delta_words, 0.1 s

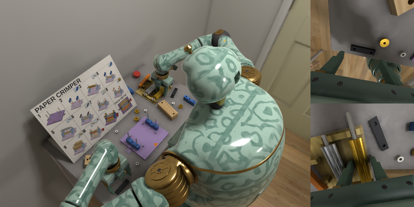R 41 970 870, 0 100 0, 78 0 -63, 42. L -134 940 353, 15 98 -13, 63 0 78, 87. Base. Camera 996, 1 78 63, 100 -1 0

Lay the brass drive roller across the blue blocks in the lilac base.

R right 0 tipaway 0 close 26 B500500500
